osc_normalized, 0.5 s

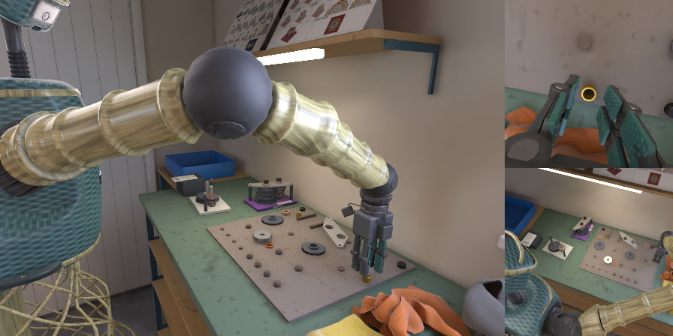R 803 -498 57, 0 1 -100, 100 -3 0, 35. Base. Camera 236 -998 499, 42 87 -26, 90 -43 0

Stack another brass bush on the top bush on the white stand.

[0.004, -0.002, -0.146, 0.000, 0.000, 0.000, 0.38, 0.000, 0.000, 0.000]
